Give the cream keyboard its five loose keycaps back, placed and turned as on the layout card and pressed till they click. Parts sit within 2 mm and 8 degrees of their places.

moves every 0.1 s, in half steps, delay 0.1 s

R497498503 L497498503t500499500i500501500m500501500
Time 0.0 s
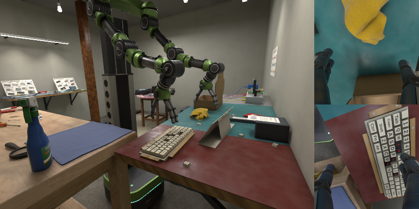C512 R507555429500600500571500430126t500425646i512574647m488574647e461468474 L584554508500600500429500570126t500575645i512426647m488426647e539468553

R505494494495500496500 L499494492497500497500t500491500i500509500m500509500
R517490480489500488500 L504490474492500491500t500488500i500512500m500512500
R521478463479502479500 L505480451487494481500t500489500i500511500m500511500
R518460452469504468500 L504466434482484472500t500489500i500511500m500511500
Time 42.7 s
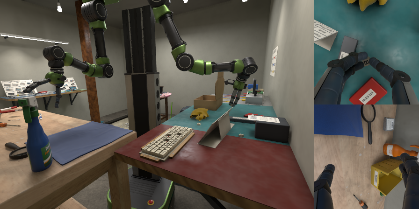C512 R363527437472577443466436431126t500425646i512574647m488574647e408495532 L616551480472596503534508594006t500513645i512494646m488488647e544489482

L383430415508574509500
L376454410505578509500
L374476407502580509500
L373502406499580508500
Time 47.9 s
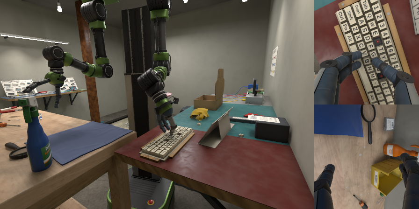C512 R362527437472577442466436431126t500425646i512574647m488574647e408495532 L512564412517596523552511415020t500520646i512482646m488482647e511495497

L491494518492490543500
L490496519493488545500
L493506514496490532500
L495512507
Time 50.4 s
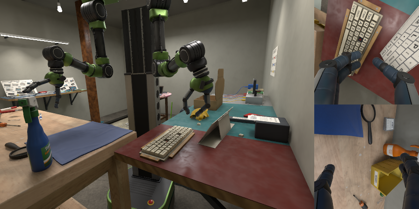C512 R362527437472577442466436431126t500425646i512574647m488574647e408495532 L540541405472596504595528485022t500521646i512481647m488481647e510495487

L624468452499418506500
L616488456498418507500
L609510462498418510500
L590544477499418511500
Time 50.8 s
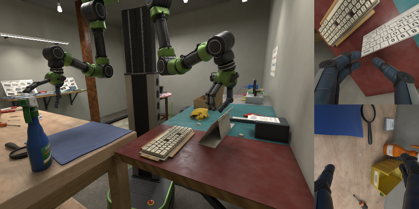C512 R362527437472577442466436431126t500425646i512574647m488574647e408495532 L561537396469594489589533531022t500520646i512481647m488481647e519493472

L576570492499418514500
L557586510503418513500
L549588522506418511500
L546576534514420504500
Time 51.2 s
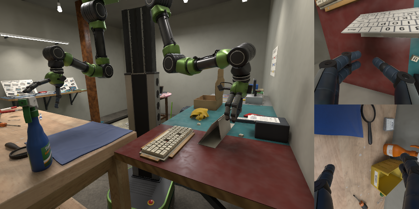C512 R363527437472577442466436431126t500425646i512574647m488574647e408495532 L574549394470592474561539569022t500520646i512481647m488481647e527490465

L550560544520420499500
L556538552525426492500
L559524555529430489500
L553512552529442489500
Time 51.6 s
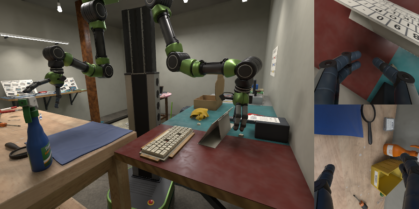C512 R363527437472577443466436431126t500425646i512574647m488574647e408495532 L584560401483595474522529593022t500520646i512481647m488481647e532489463

L544508547528452490500
L532510539522466492500
L520514530516476494500
L507510518
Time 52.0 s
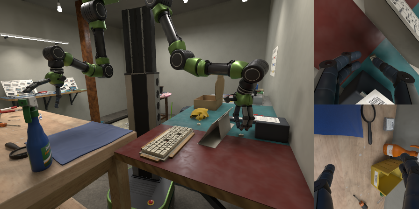C512 R363527437472577443466436431126t500425646i512574647m488574647e408495532 L592562409495599486496514599022t500520646i512481647m488481647e537487460

L500504510504494499500
hold
hold
hold
L501518504507494505500t500497499i500502499m500502499
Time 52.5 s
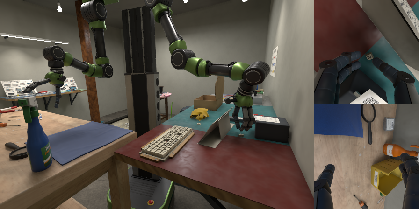C512 R362527437472577443466436431126t500425646i512574647m488574647e408495532 L592563410496599489492511599022t500520646i512481647m488481647e538486460

L501534507512488511500
L501540507512488511500
L500534503
L500524503m500501500
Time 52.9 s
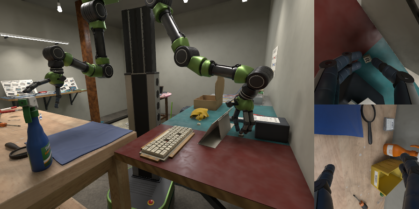C512 R362527437472577442466436431126t500425646i512574647m488574647e408495532 L592568411492599494487505599018t500518645i512482646m488483646e542483455

L498514504
L498506504
hold
hold
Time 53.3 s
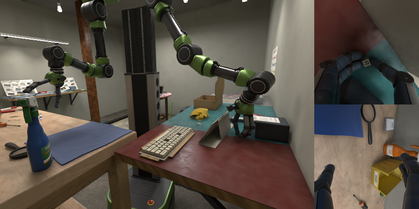C512 R362527437472577443466436431126t500425646i512574647m488574647e408495532 L592571411491599495486504599017t500517645i512483646m488484646e544481454

hold
Lt500502501i500500501m500499501
Lt500497501i500503501m500504501
hold
Li500505500m500505500
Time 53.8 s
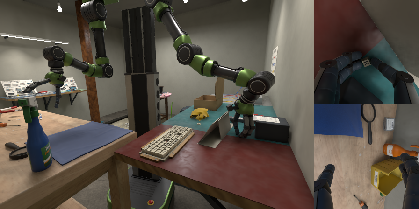C512 R362527437472577443466436431126t500425646i512574647m488574647e408495532 L592571411491599495486504599017t500517645i512483646m488484646e544481453

Lt500495500i500505500m500506500
Lt500495500i500505500m500506500
Lt500499500i500505500m500501500
Lt500501500i500505500
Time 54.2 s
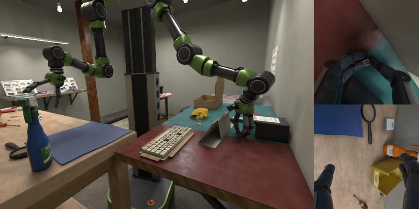C512 R362527437472577442466436431126t500425646i512574647m488574647e408495532 L593571411491599494486504599009t500513646i512488647m488488647e544481453

Li500505500
Lt500499500i500503500m500502500
Lt500497499i500500499m500503499
L497498503
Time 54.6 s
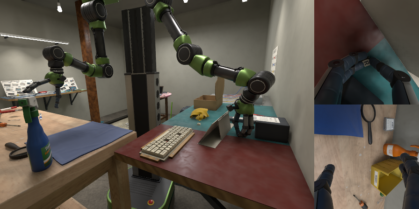C512 R362527437472577443466436431126t500425646i512574647m488574647e408495532 L593571411491599494486504599006t500514646i512494647m488488647e544481453

L497492503
L497480503
L500464503
L498464504
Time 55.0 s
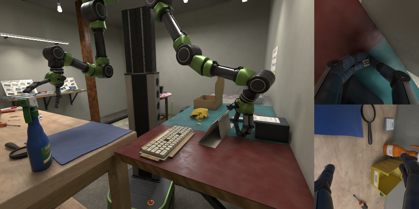C512 R363527437472577443466436431126t500425646i512574647m488574647e408495532 L592569411491599494486504599006t500513645i512492646m488488647e544482454

L498474504
hold
hold
hold
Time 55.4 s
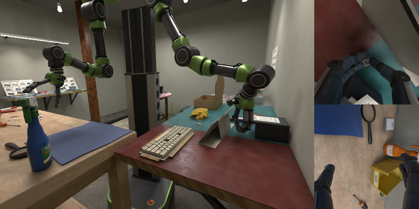C512 R362527437472577442466436431126t500425646i512574647m488574647e408495532 L592565411491599494486504599006t500513645i512492646m488488647e542483456

L499488486497508497500
L493478470493518495500
L470476445489536493500
L443484425488552495500
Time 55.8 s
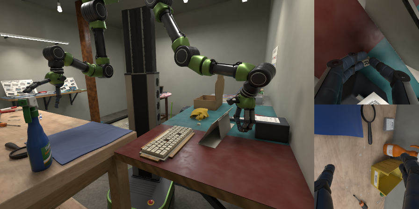C512 R363527437472577443466436431126t500425646i512574647m488574647e408495532 L592564409492599493490506599006t500513645i512492646m488488647e541483455

L415494412489568496500
L397500406492578496500
L389502413493584498500
L391500422495586497500
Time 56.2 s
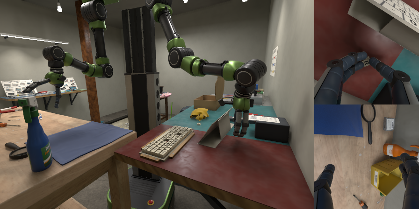C512 R362527437472577443466436431126t500425646i512574647m488574647e408495532 L578563392491599490532512594006t500513645i512492646m488488647e534485453

L401492434495586497500
L413482442496586495500
L428472453498586494500
L438466463498588494500
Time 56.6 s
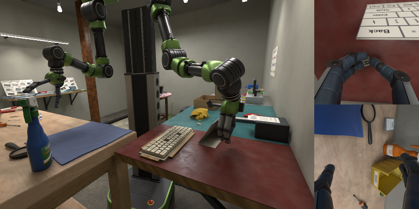C512 R362527437472577443466436431126t500425646i512574647m488574647e408495533 L561561380489599494575512565006t500513645i512492646m488488647e524486452

L444462476499588493500
L441462489502586493500
L436466504502586493500
L430472516503586495500
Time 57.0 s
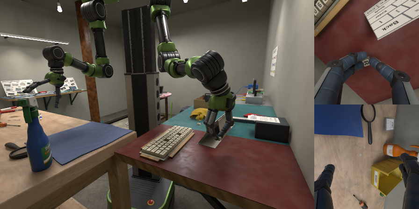C512 R362527437472577443466436431126t500425646i512574647m488574647e408495533 L551555376491600500598508519006t500513645i512492646m488488647e518489456

L427482534503586495500
L426490548506586495500
L428500570506586495500
L433508589507586496500
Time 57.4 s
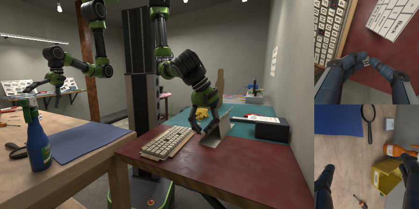C512 R362527437472577443466436431126t500425646i512574647m488574647e408495533 L538552382496600506595505468006t500513645i512492646m488488647e512493468

L442514608506584498500
L452516620504580499500
L462518617503570500500
L471520607503558500500
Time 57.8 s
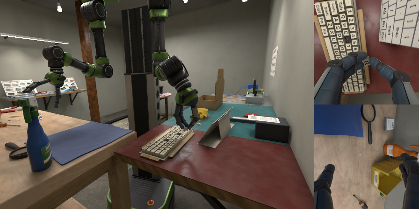C512 R362527437472577443466436431126t500425646i512574647m488574647e408495532 L528555400503599510568505427006t500513645i512492646m488488647e509495490

L481526578503540500500
L488528551500526500500
L495522525
hold
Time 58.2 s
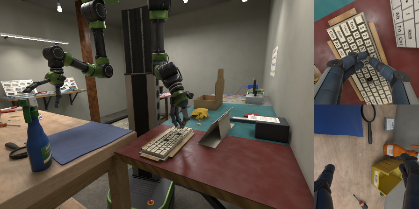C512 R362527438472577442466436431126t500425646i512574647m488574647e408495532 L525559413505599510548506413006t500513645i512492646m488488647e508493508

hold
hold
hold
L500512503501500502500
L500526503
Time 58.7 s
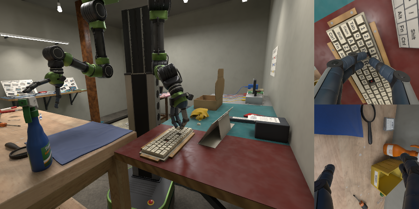C512 R362527437472577443466436431126t500425646i512574647m488574647e408495532 L525560414505599509548506412006t500513645i512492646m488488647e508493509

L500532503
L500526503
L500518503
L500512503
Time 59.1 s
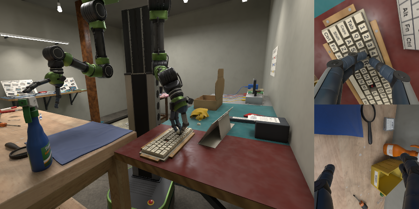C512 R362527437472577443466436431126t500425646i512574647m488574647e408495532 L525565414505599510548507412006t500513645i512492646m488488647e508493508

hold
Lt500498500
Lt500499500m500501500
Lt500501500i500499500m500499500
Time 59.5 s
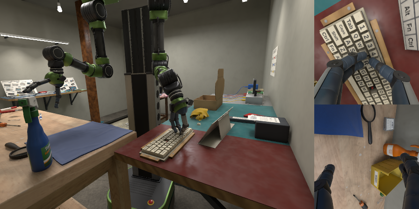C512 R362527437472577442466436431126t500425646i512574647m488574647e408495532 L525566414505599510548507412006t500513645i512492646m488488647e508493508

Lt500503500i500497500m500498500
Lt500504500i500496500m500497500
Lt500504500m500497500
hold
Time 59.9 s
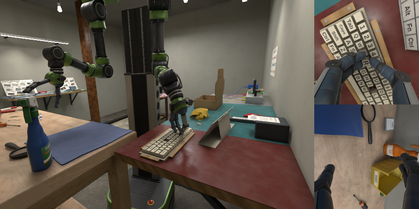C512 R362527437472577442466436431126t500425646i512574647m488574647e408495532 L525566414505599510548507412010t500514645i512490646m488485647e508493508

Lt500504501
Lt500506501i500495500m500497500
L501494502t500507501i500494501
L501490502t500507501
L501490502
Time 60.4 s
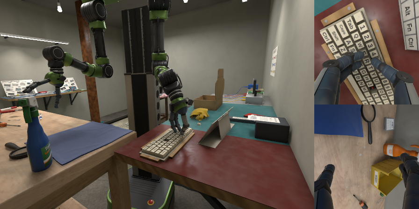C512 R362527437472577442466436431126t500425646i512574647m488574647e408495532 L525566414505599510548507412018t500519645i512485646m488482647e508493508

Lt500499500m500500499
Lt500497500i500499500
hold
Lt500498500
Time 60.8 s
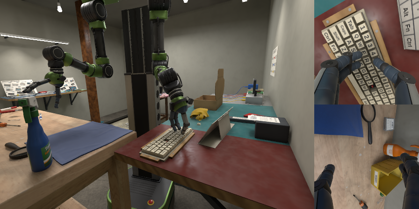C512 R362527437472577443466436431126t500425646i512574647m488574647e408495532 L525564414505599510548507412022t500521646i512483647m488482647e508493509

L500498503500500503500
L495496507505494509500
L490492510510490518500
L486492511513486523500
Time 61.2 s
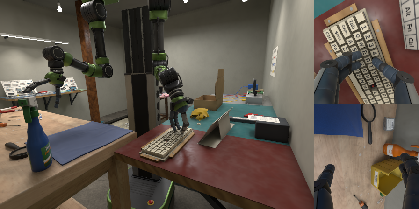C512 R362527437472577442466436431126t500425646i512574647m488574647e408495532 L524564414502599511549509413020t500519646i512482647m488482646e508493508

L486496511513486525500
L489504509510490518500
L495512507
L498518504
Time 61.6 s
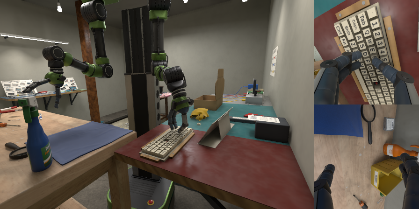C512 R362527437472577443466436431126t500425646i512574647m488574647e408495532 L522564416488598518553522418020t500519646i512482647m488482646e507494505

L500522503
L501520504
hold
Lt500504502
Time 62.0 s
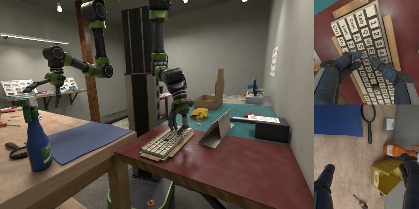C512 R362527438472577442466436431126t500425646i512574647m488574647e408495532 L522566415488598517553521418017t500516644i512482647m488482646e507494504

Lt500505502
Lt500506503
L496512508t500507503
L496502508
L499490508504498502500t500509503i500499500m500499500
L505474512506492501500t500509503
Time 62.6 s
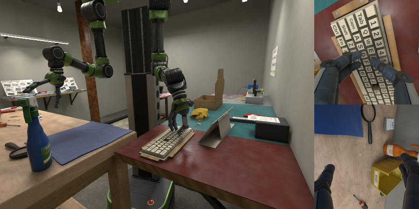C512 R362527438472577442466436431126t500425646i512574647m488574647e408495532 L522565416488598517553521418018t500517644i512482647m488482646e507494505

L515458511508484501500
L531458521514468499500t500501500
L544470531519452497500t500497499
L557484544522436495500t500496499
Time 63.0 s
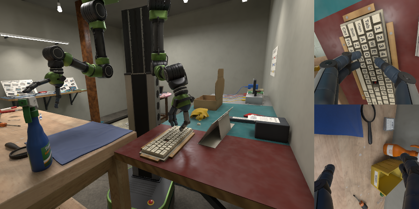C512 R362527437472577443466436431126t500425646i512574647m488574647e408495532 L524560418486597520560525424027t500525647i512481647m488481646e506494504

L562490550523428494500
L567490559522422492500t500498499
L568488563521420491500
L569492568519420489500
